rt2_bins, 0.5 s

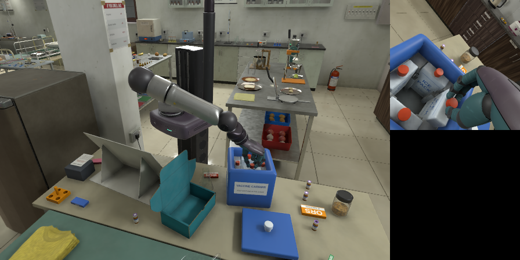R 89 519 202, 1 2 -100, -70 71 1, 11, tips 15 34 125, 24 59 125, 7 61 126, -10 43 56, -22 42 51. Base. Camera 828 894 793, -64 -60 -47, -68 73 -1

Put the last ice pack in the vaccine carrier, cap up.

0 128 128 116 128 128 128 182 128 112 130 128 140 129 127 140 130 128 127 131 128 127 130 128 128 128
